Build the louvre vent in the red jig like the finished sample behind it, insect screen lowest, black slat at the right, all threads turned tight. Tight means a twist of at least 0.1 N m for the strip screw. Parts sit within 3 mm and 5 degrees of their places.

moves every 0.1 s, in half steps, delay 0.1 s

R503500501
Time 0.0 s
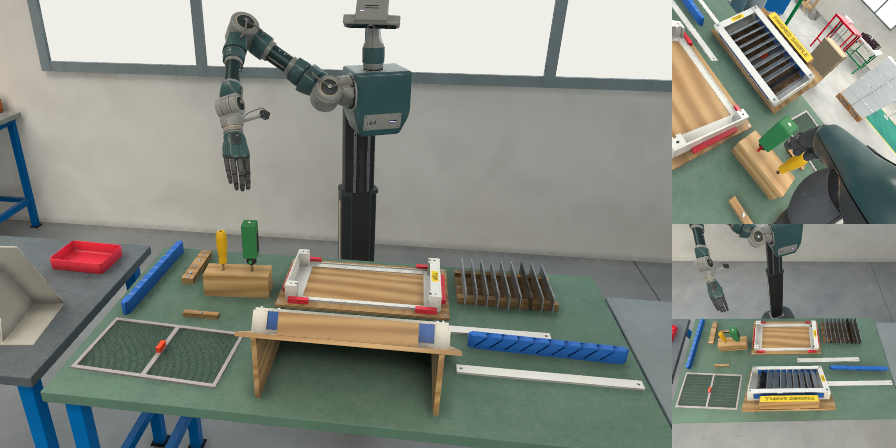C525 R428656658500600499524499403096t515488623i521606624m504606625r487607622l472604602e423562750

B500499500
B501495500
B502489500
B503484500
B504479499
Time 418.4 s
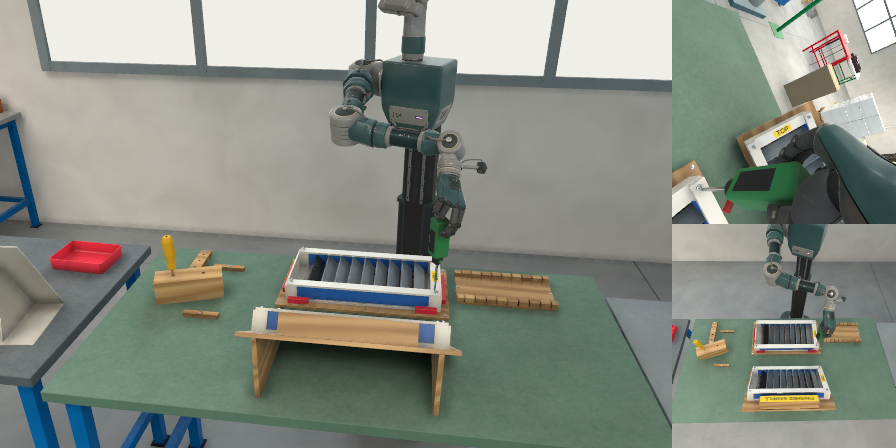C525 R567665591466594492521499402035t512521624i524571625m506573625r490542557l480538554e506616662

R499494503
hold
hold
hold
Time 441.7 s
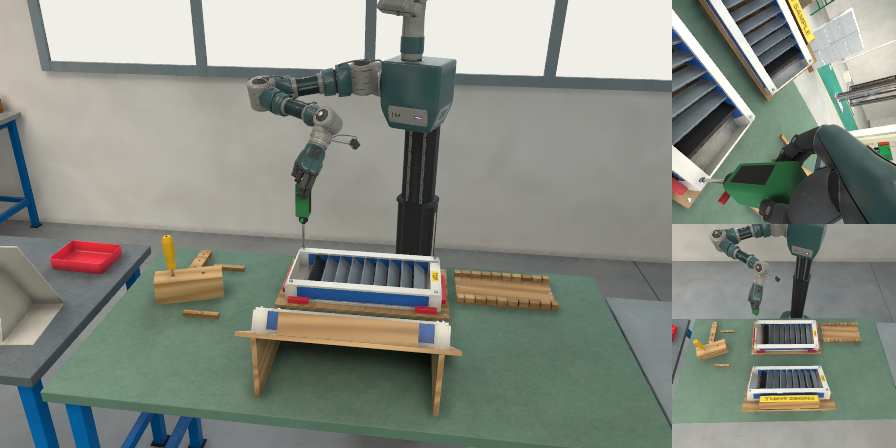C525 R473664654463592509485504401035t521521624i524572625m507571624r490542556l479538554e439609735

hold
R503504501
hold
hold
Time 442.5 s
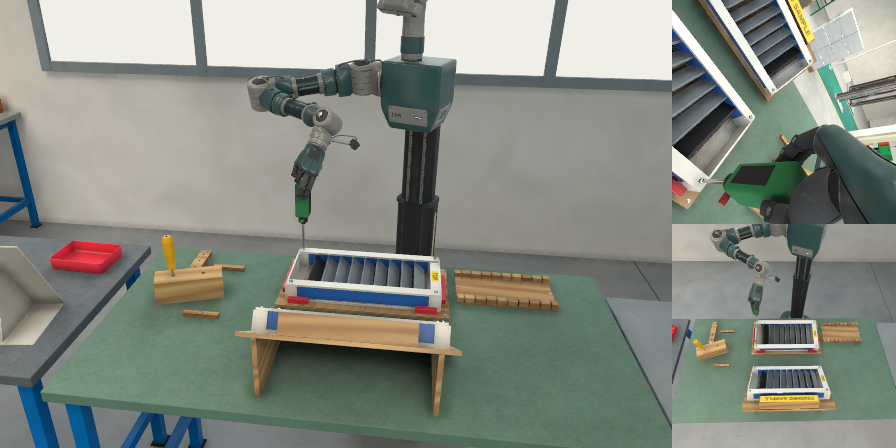C525 R474664653463592509485504401035t519521624i524572625m507571624r490542556l479538554e439610734

hold
hold
hold
hold
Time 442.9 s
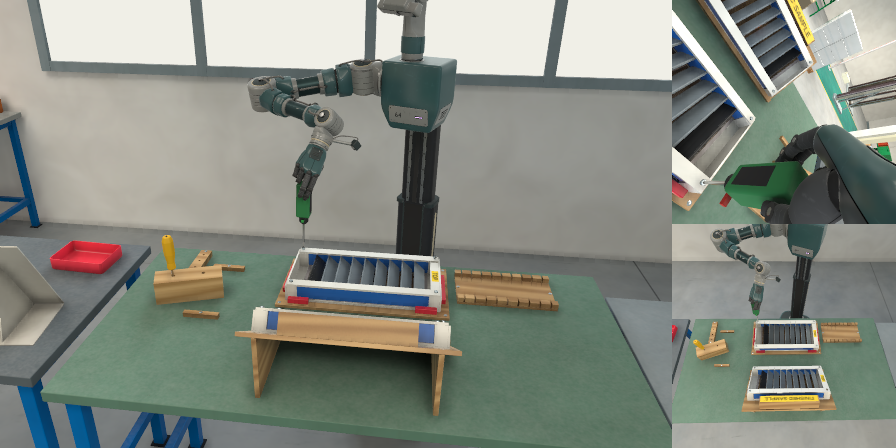C525 R474665653463592508486503401035t518521624i524572625m507571624r490542556l479538554e439610734

hold
hold
R502512506
hold
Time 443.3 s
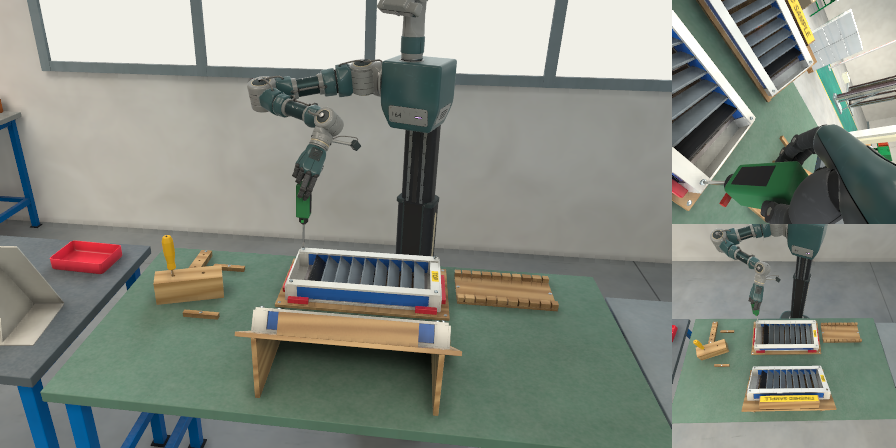C525 R474665653463592508486503401035t518521624i524572625m507571624r490542556l479538554e439610734

R501512504
hold
hold
hold
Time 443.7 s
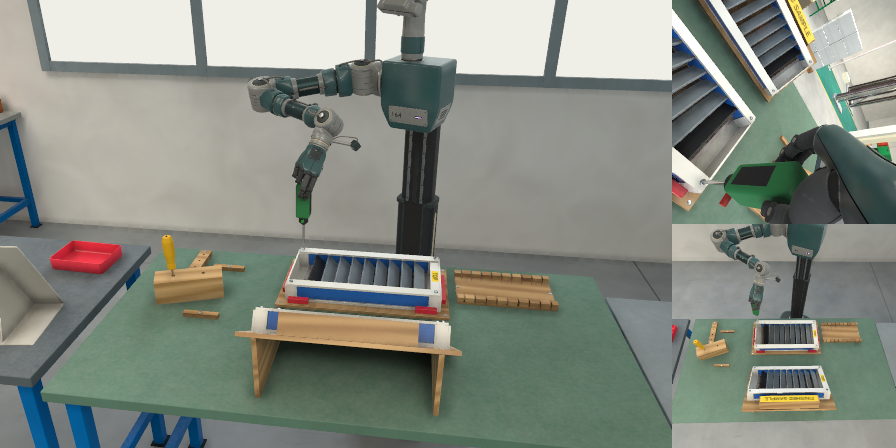C525 R474665653463592508485503401035t518521624i524572625m507571624r490542556l479538554e439610734

hold
hold
R504512505
hold
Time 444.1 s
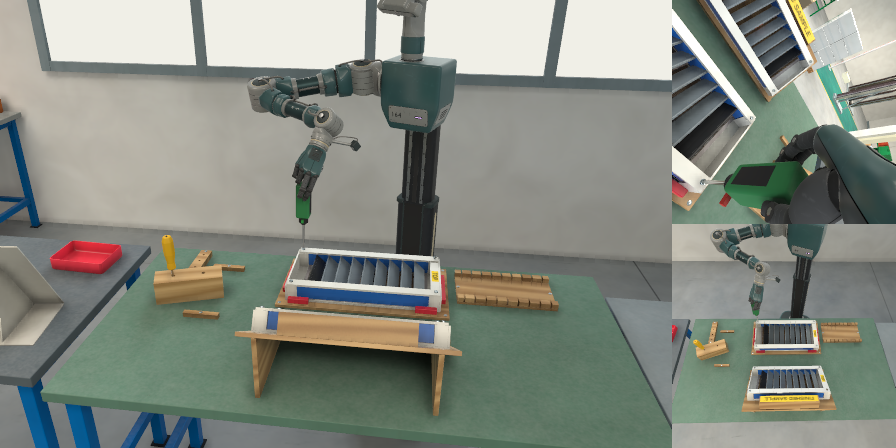C525 R474665653463592509485503401035t519521624i524572625m507571624r490542556l479538554e439610734

hold
R501512504
hold
hold
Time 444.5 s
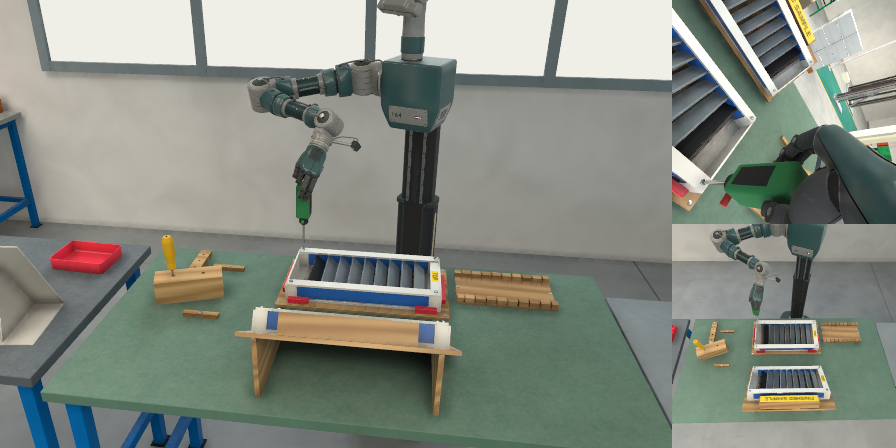C525 R474665653463592508486503401035t518521624i524572625m507571624r490542556l479538554e439610734

hold
hold
hold
hold
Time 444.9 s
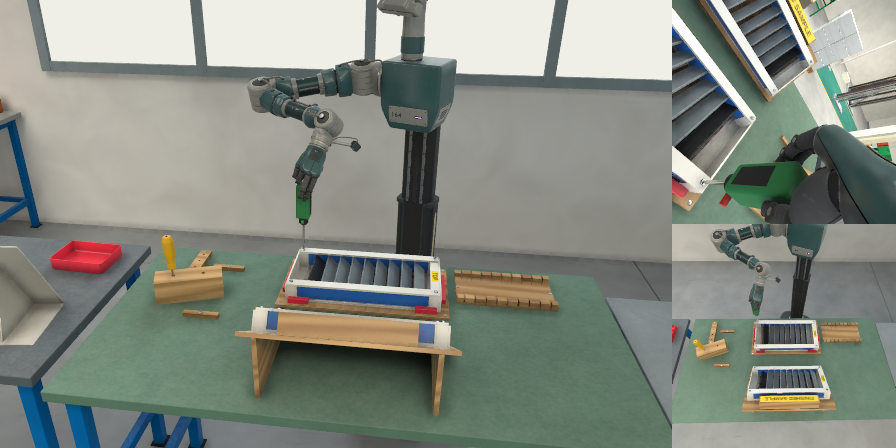C525 R474666653463592508486503401035t519521624i524572625m507571624r490542556l479538554e439610734

hold
hold
R501510504
hold
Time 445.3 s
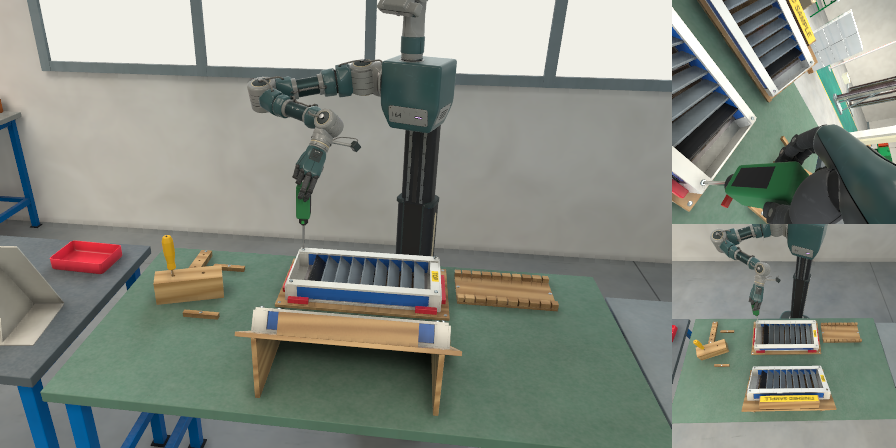C525 R474666653463592508486503401036t515521624i524571625m507572624r490542556l479538554e439610734

R500510506t509539485
Rt511539485
Ri497482495
Rt513539485
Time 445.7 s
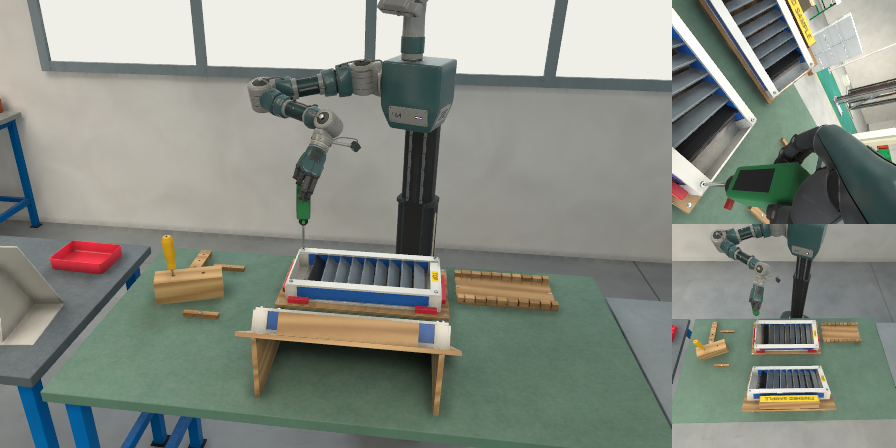C525 R474666653463593507487502401036t512521624i525571625m508573624r490542556l479538554e439610735

R500508506t514539485
R500502506
R500498506
R500496506
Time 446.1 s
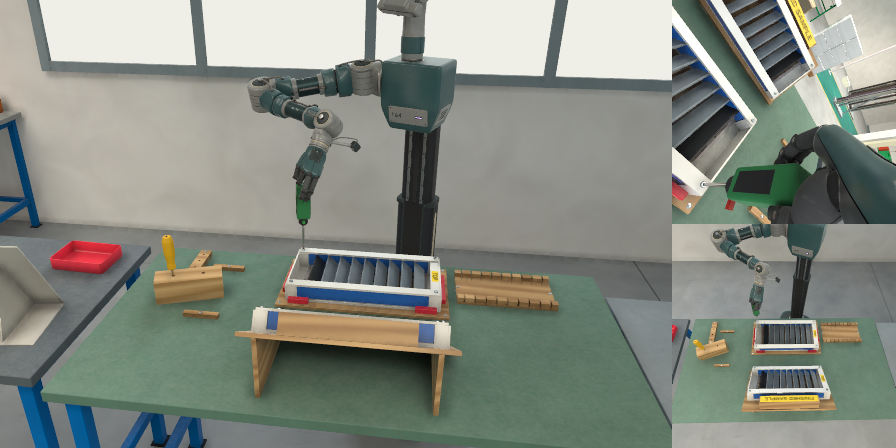C525 R474666653463593507488503401036t510521624i524570625m508573624r490542556l479538554e439610735

hold
hold
R504498505503504501500
hold
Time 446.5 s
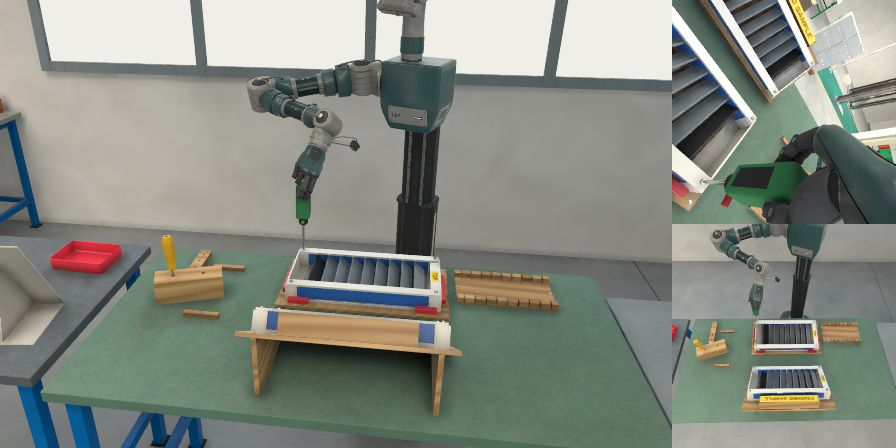C525 R474665654463593508486503401036t518521624i524572625m507572624r490542556l479538554e439610735

R504500500501500502500
R504500500500488500500
R503498501500478500500e497486527
R501496502500478500500
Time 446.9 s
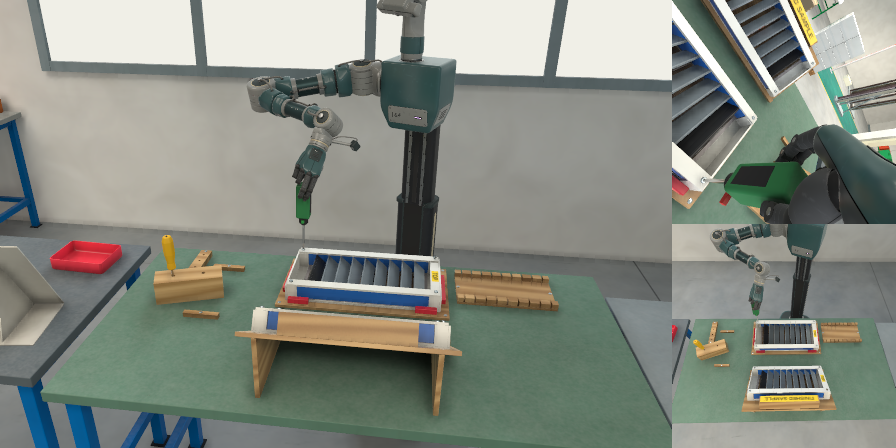C525 R474665654462592507492504400036t520521624i524572625m507571624r490542556l479538554e439609737

R503494501500482500500
R504492500500486500500
R504490500498488501500t502539485
R504490500498488501500t500538485
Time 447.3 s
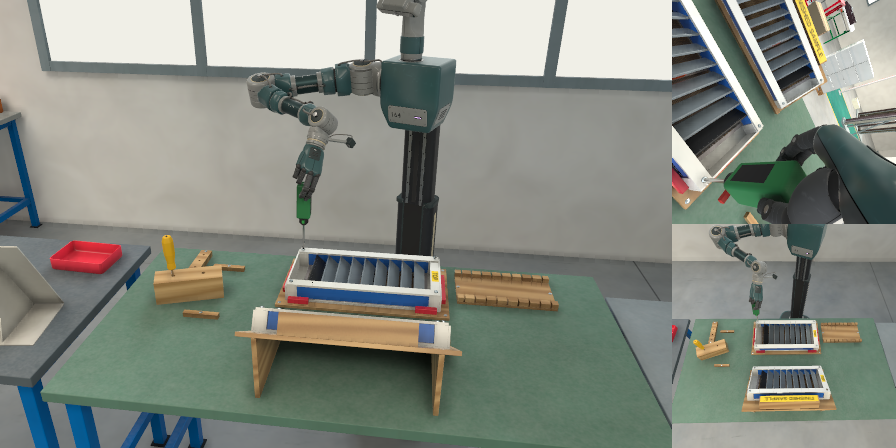C525 R474665654462592503505505400035t524522624i523573626m507571624r490542556l479538554e439607741

R504492500498490501500
hold
hold
hold
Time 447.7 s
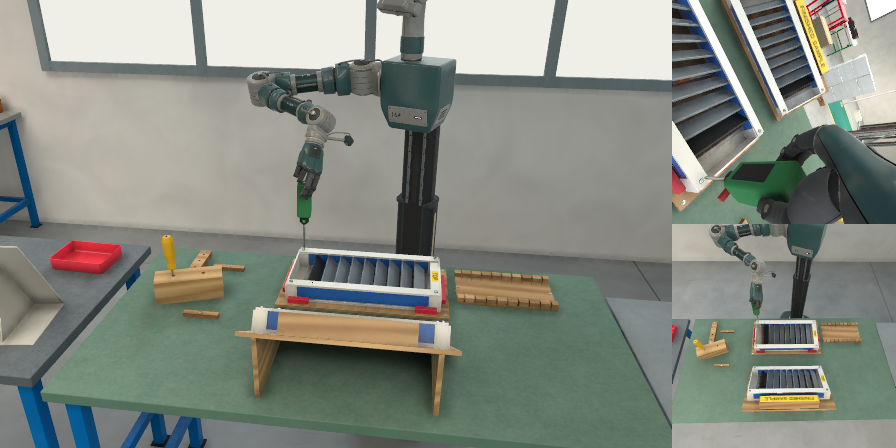C525 R474664654461592500510504401035t524522624i523573625m507571624r490542556l479538554e439607742

hold
R505476502
R505456502
R503450501
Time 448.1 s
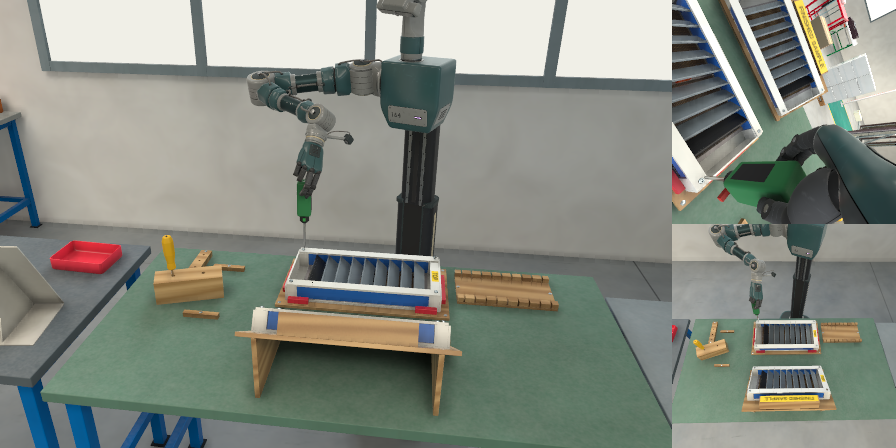C525 R474660654462592499510503401035t524522624i523573625m507571624r490542556l479538554e438605743

R503462501
R502476499
R504490500
hold
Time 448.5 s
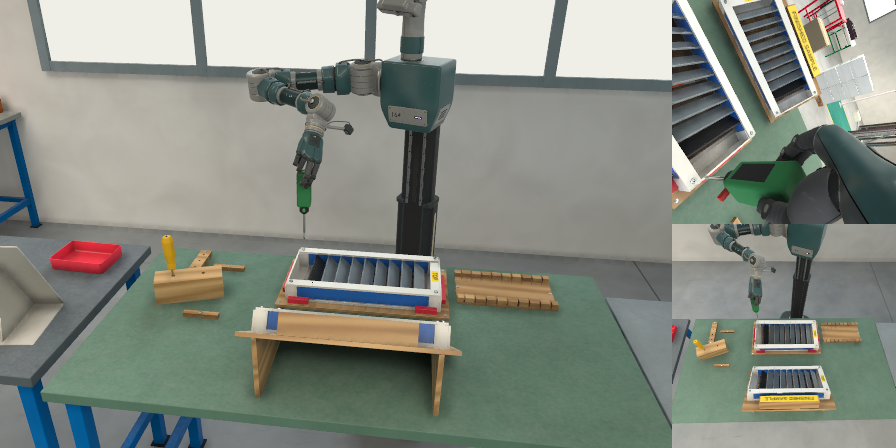C525 R474655654462592500510504401035t524522624i523573625m507571624r490542556l479538554e438604743

hold
hold
B500500501
B497499509
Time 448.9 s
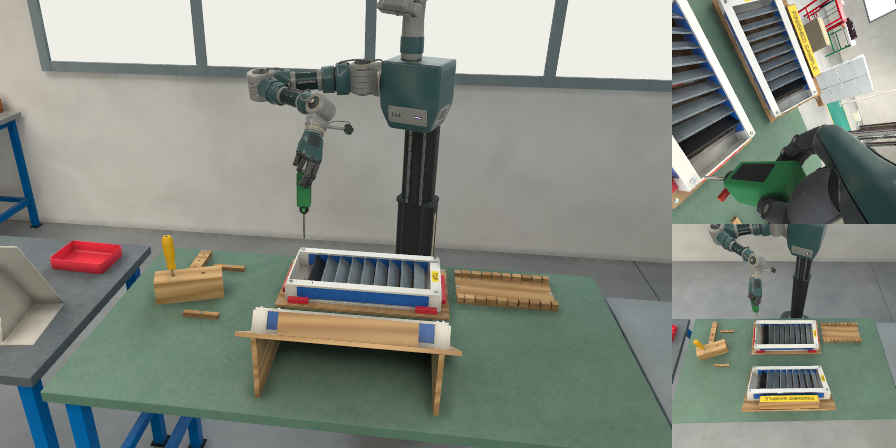C525 R474655654462592500510504401035t524522624i523573625m507571624r490542556l479538554e438604743

B491498524
B485497542
B480496557
B476495567
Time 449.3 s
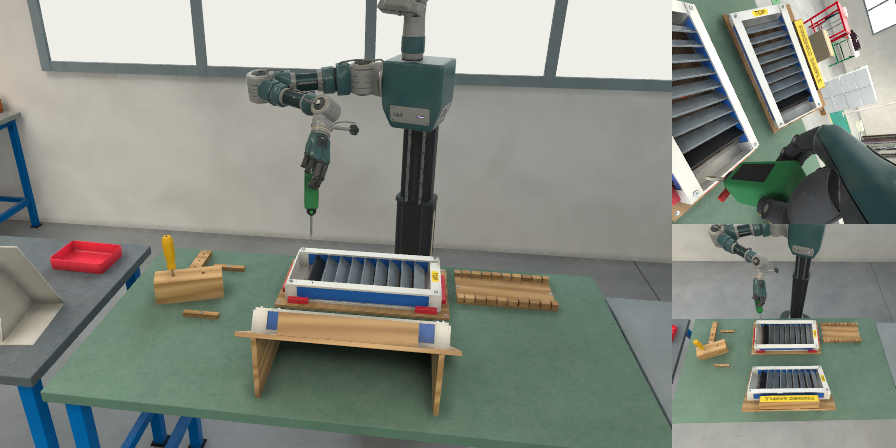C525 R484655650462592496520504402035t524522624i523573625m507571624r490542556l479538554e440604735

B474494571
B475494570
B478494565
B482495555
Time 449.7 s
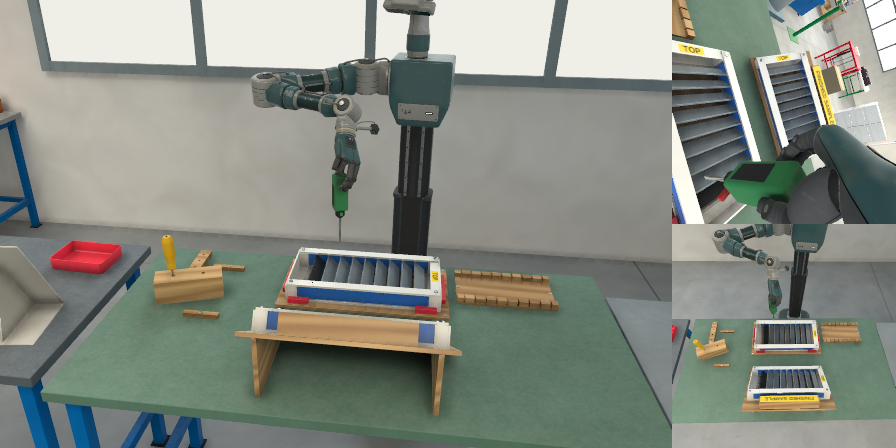C525 R506655646463592488539504408035t524522624i523573625m507571624r490542556l479538554e445604720

B486497540
B492499522
hold
hold
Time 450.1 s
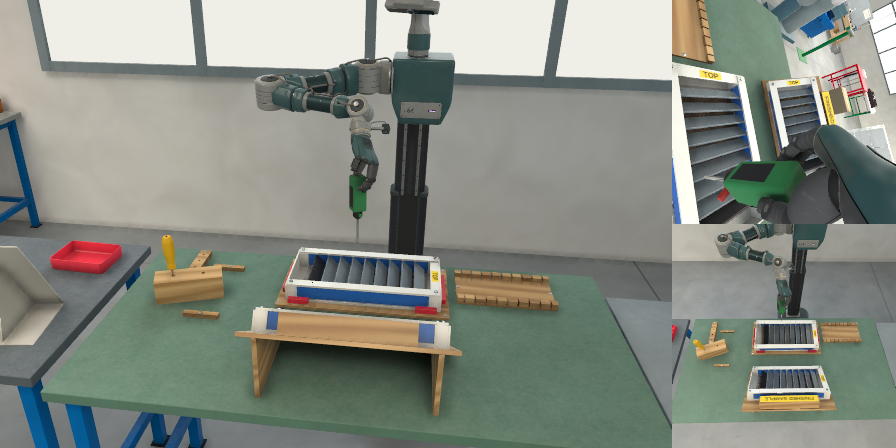C525 R514655645464592485546504412035t524522624i523573625m507571624r490542556l479538554e448604714

hold
hold
hold
R530498501500502500500
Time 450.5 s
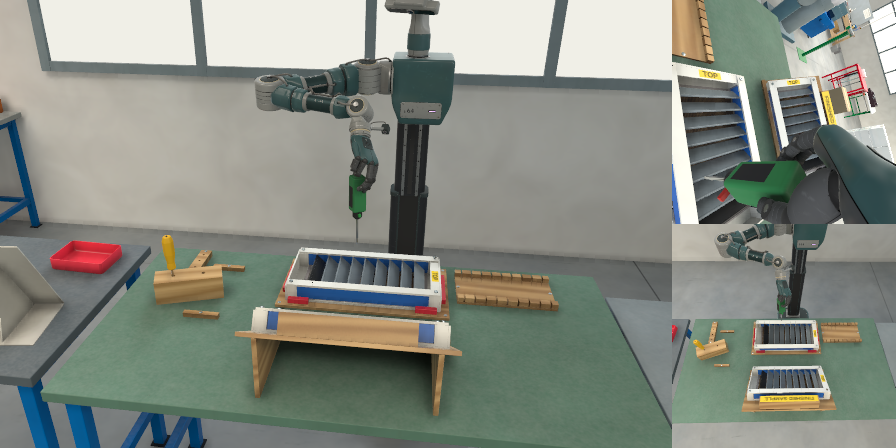C525 R514655645465592485546504411035t524522624i523573625m507571624r490542556l479538554e448604714

R561500498500506500500
R592502495500508500500
R609502495501510502500
R616504497501510502500e586518387
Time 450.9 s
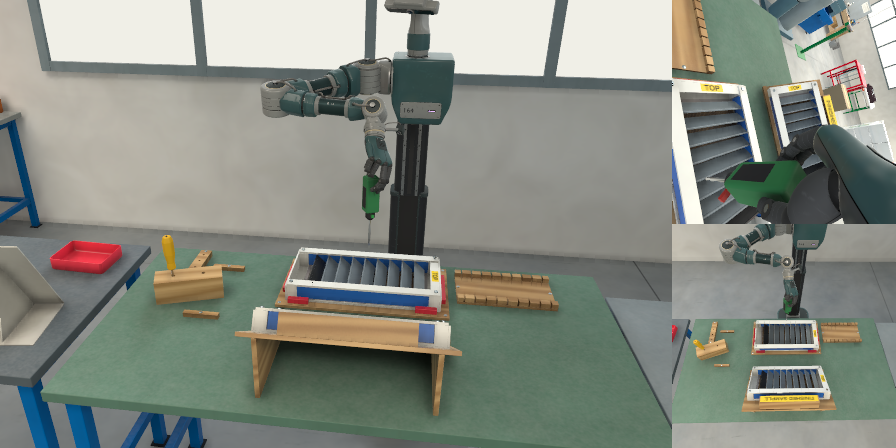C525 R529656644464592488542504409035t524522624i523573625m507571624r490542556l479538554e458607696

R616504497500510500500e593512395
R614506498498510501500
R614506496498510501500
R614506496500510500500
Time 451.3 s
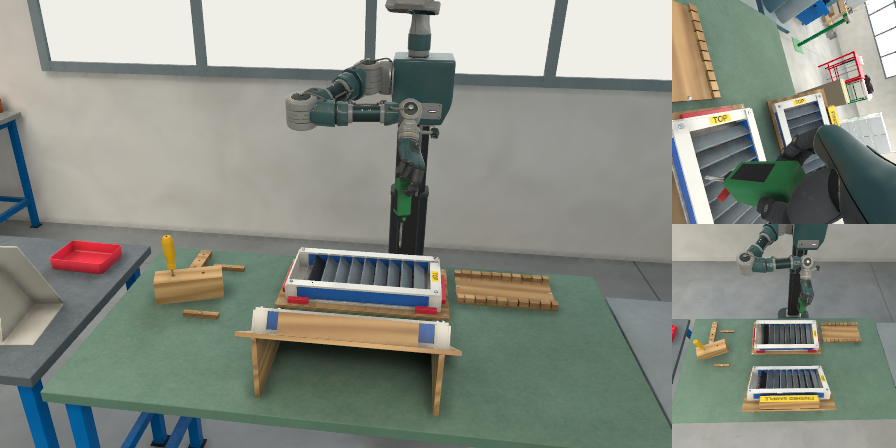C525 R553658643463592490535504406035t524522624i523573625m507571624r490542556l479538554e480611676

R609506495500510500500e612514441
R587506499500508500500e592508459
R562502500500506500500e561504475
R530500501
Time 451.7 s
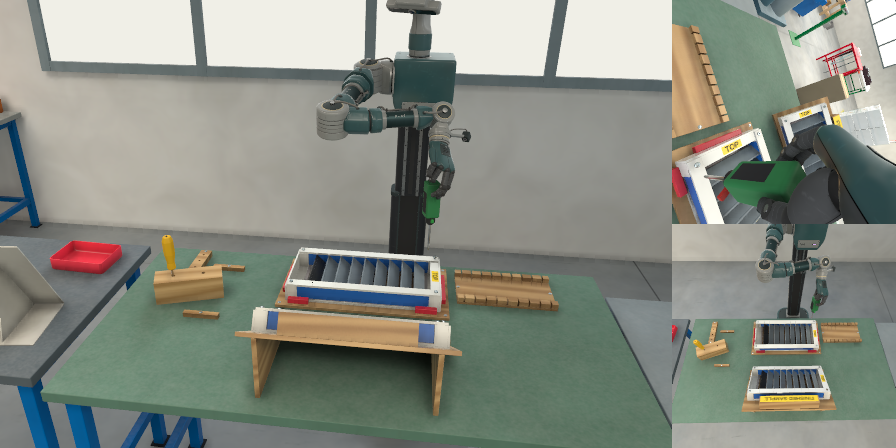C525 R571659642462592493529505404035t524522624i523573625m507571624r490542556l479538554e499613667

hold
hold
hold
hold
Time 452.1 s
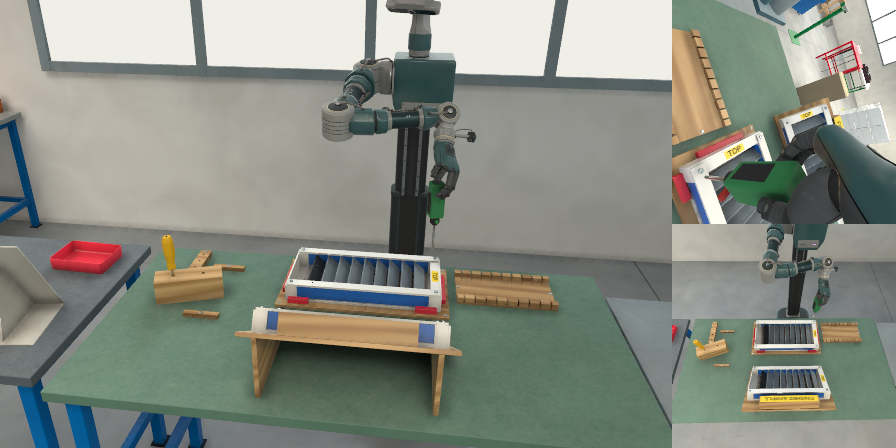C525 R572659642462592493529505404035t524522624i523573625m507571624r490542556l479538554e500613666

R515504499
R522508496
R518510496
R507508497
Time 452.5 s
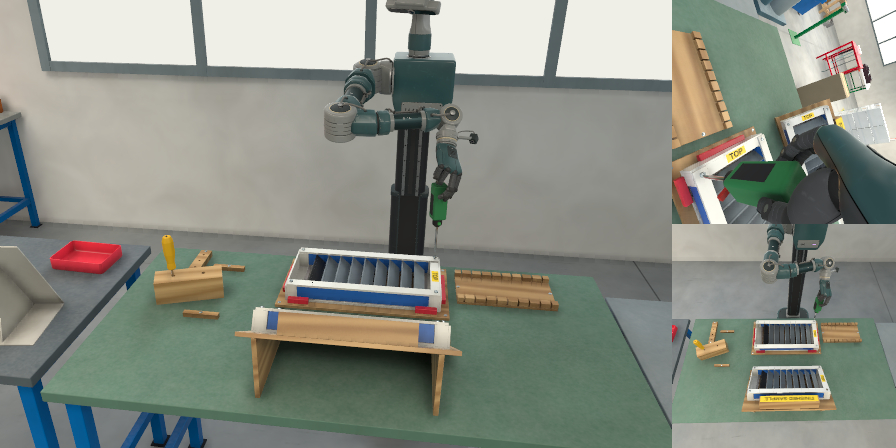C525 R574661641462592493529505404035t524522624i523573625m507571624r490542556l479538554e502614666

R499508498
R499506498
R499506498
R502506499
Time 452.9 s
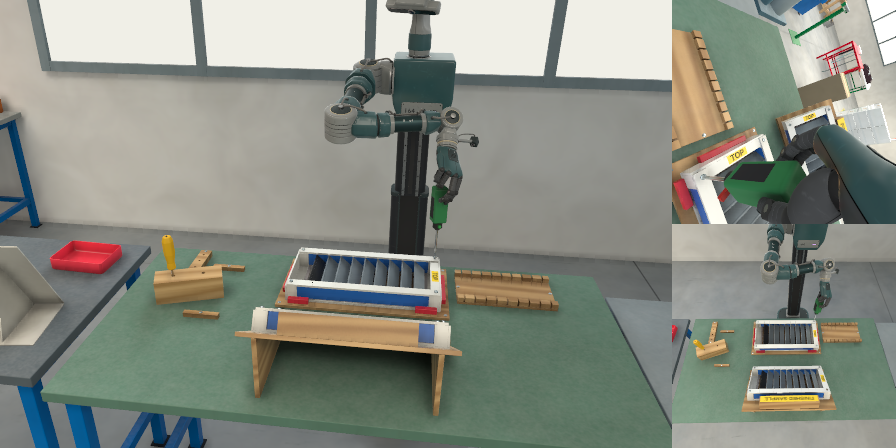C525 R574663640462592493529505404035t524522624i523573625m507571624r490542556l479538554e502615666

hold
hold
hold
R501500502
R500502500
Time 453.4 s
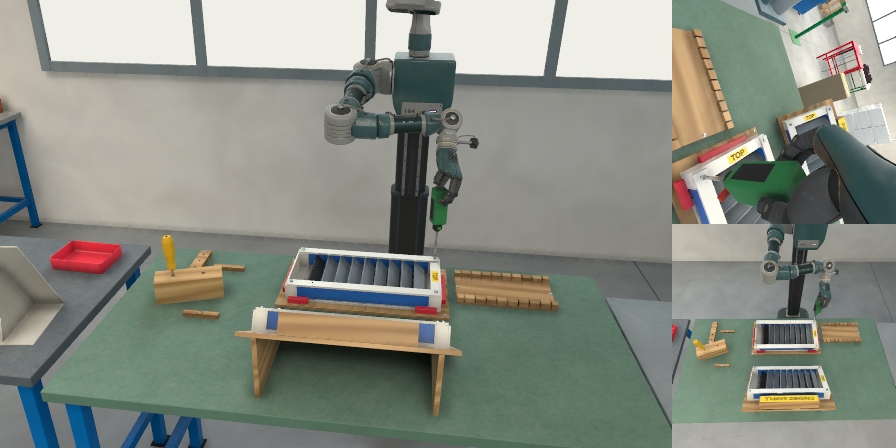C525 R574664640462592493529505404035t524522624i523573625m507571624r490542556l479538554e502616666

hold
hold
hold
R503508503
R504512505
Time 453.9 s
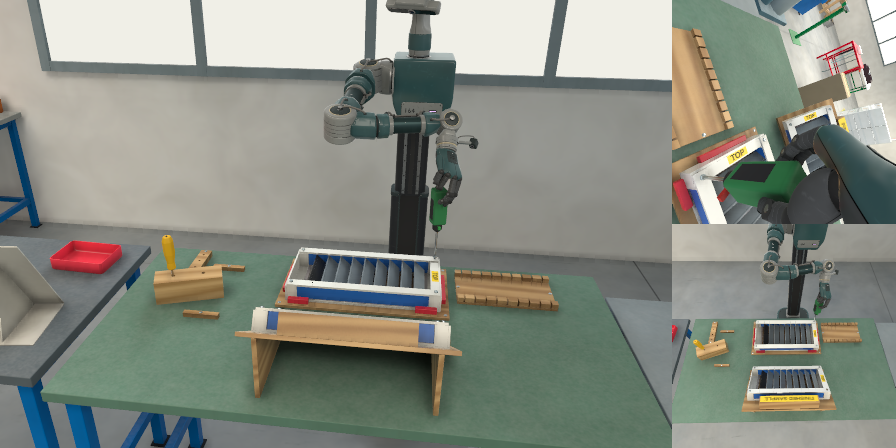C525 R574664640462592493529504404035t523522624i523573625m507571624r490542556l479538554e502616666

R504514505
hold
hold
hold
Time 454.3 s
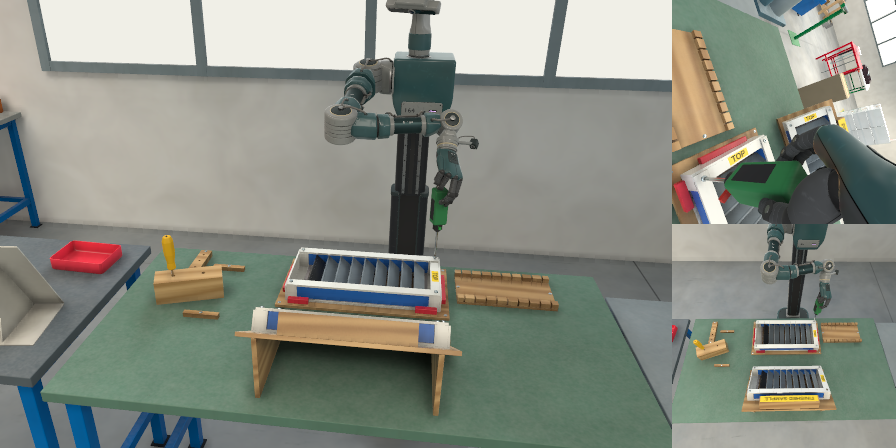C525 R574664640463592493529504404035t522522624i523573625m506571624r490542556l479538554e502616666

hold
hold
R501512504
hold
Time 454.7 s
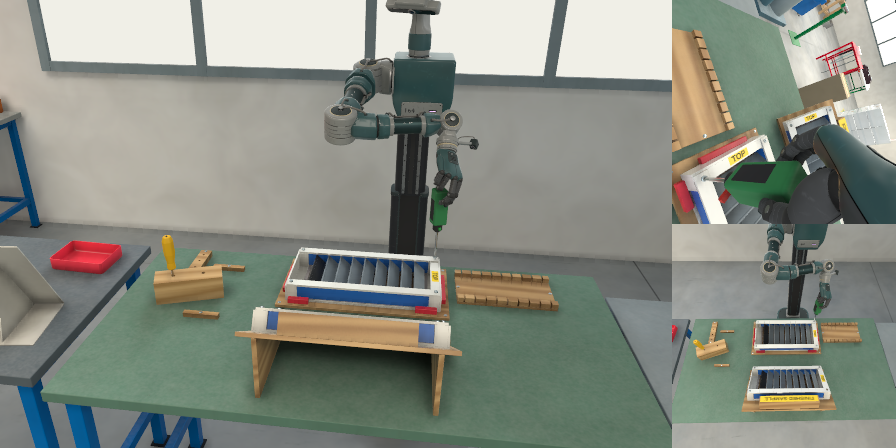C525 R574664640463592493529504404035t522522624i523573625m506571624r490542556l479538554e502616666

hold
R499512503
hold
hold
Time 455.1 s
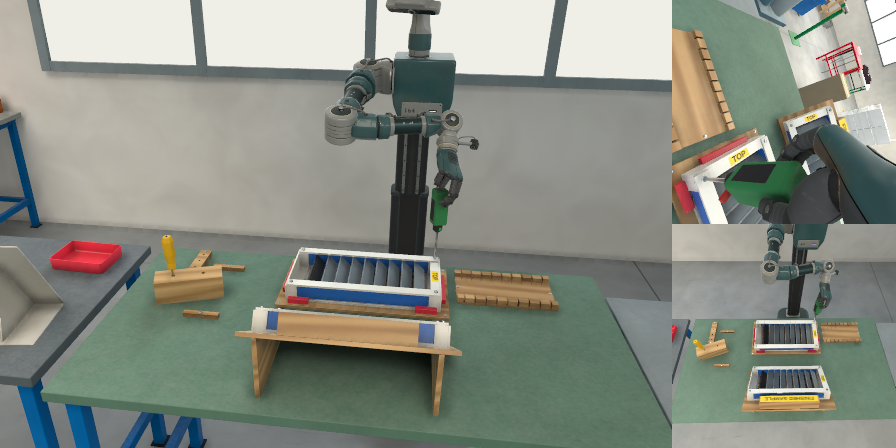C525 R574665640463592493529504404035t522522624i523573625m506571624r490542556l479538554e502617666

hold
hold
hold
hold
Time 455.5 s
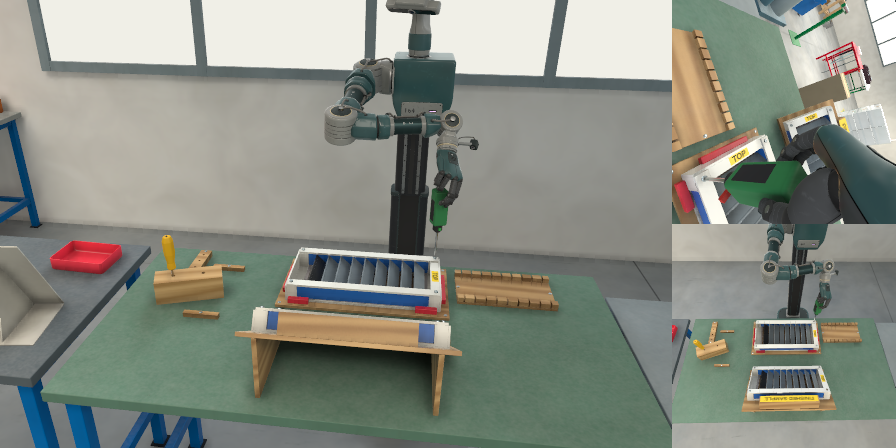C525 R574665640463592493529504404035t522522624i523573625m506571624r490542556l479538554e502617666

hold
R499512503
hold
hold
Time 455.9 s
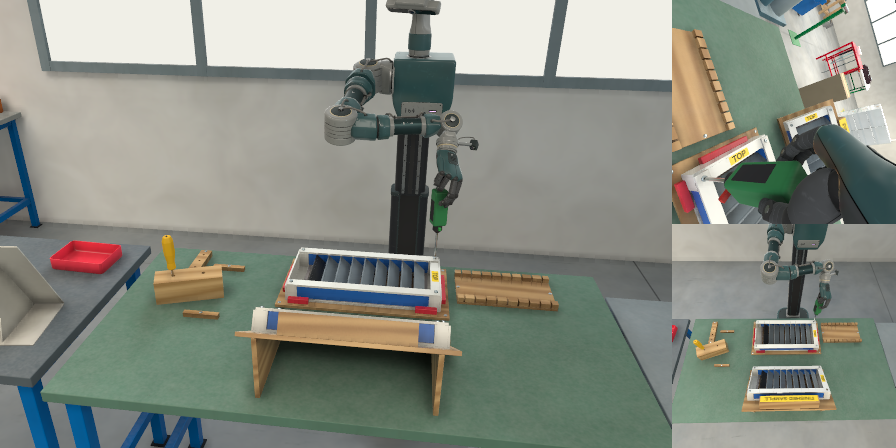C525 R574665640463592493529504404035t522522624i523573625m506571624r490542556l479538554e502617666

hold
hold
hold
R501510504
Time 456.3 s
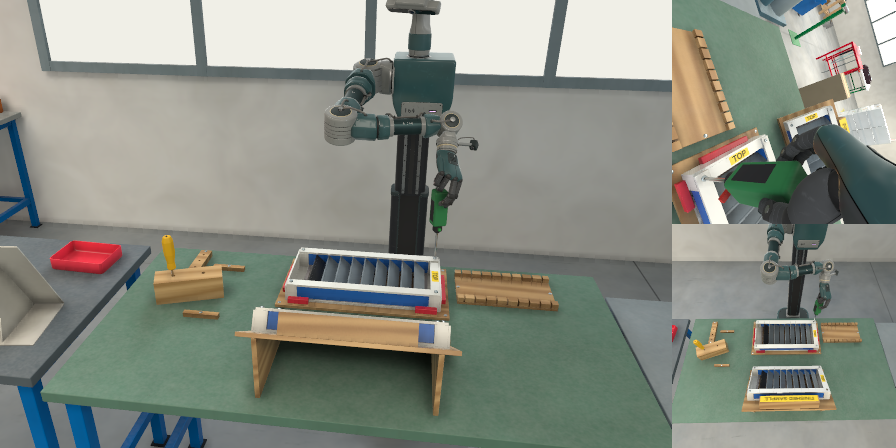C525 R574665640463592493529504404035t522522624i523573625m506571624r490542556l479538554e502617666

hold
R501510502
hold
R499510503
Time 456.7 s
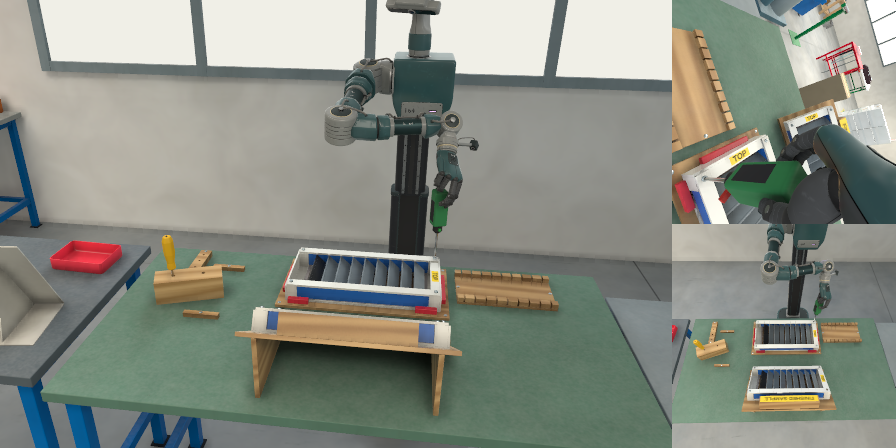C525 R574665640463592493529504404035t522522624i523573625m506571624r490542556l479538554e502617666

hold
hold
hold
hold
